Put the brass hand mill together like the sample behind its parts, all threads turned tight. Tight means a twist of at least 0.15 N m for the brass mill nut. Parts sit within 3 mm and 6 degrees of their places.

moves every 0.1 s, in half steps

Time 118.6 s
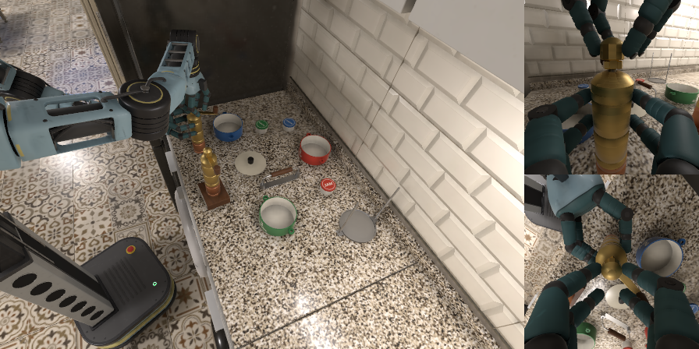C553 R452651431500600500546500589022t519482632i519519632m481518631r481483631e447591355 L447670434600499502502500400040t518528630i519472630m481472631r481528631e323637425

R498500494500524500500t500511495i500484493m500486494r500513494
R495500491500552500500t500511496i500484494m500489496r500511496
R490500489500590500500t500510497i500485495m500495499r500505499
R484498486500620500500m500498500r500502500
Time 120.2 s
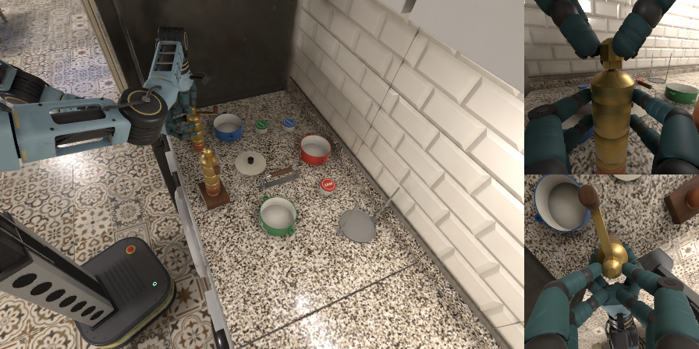C553 R444652434500600499477499403020t519482631i519518631m481512629r481489629e442598358 L447670434600499501501500400040t518528630i519472630m481472631r481528631e323637426

R511500519500644500500
R514500516500644500500t500509497i500487495m500498499r500502499
R517500511502644499500t500508498i500488496m500501501r500499501
R519500506502644499500t500507498i500489496m500502501r500498501
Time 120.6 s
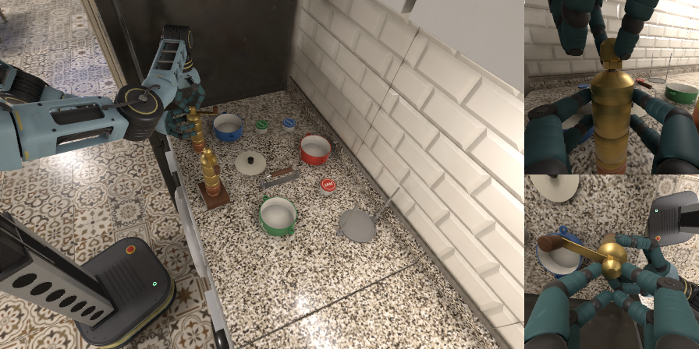C553 R446652438499600500410499456020t519482631i519518631m481507627r481493627e438599362 L447670434600499502502500400040t518528630i519472630m481472631r481528631e323638426

R522500501500644500500i500490497
R522500496500646500500t500507498i500491497m500502501r500498501
R521500493500646500500t500506498i500492497m500503501r500497501
R517500489500640500500i500493498e492516496
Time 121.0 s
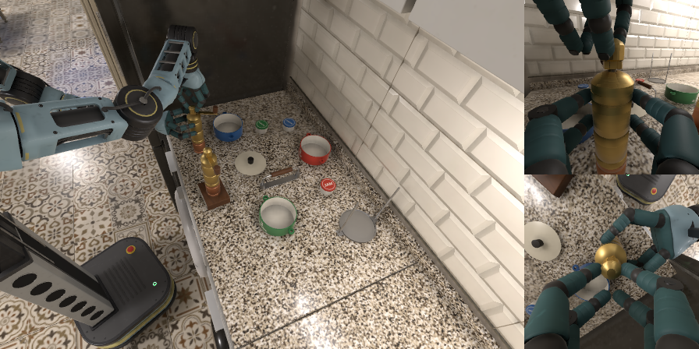C553 R450652438500600500409500542020t519482631i519518631m481509628r481491628e438600362 L447670434600499501501500400040t518528630i519472630m481472631r481528631e323638426

R514500486500620500500
R509500488500592500500t500504499i500495498
R504500492500556500500t500501500i500498500m500499500r500501500
Rt500499500i500501500m500501500r500499500
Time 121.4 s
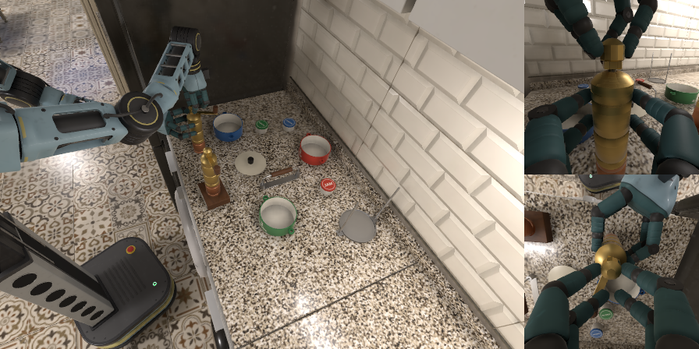C553 R452652436500600500449500586021t518481631i519518631m481511629r481489629e437603361 L447670434600499502502500400040t518528630i519472630m481472631r481528631e323637426

Rt500497500i500503500m500503500r500497500
Rt500495500i500505500m500505500r500495500
Rt500495499i500505499m500509501r500491501
Ri500503500m500509502r500491502
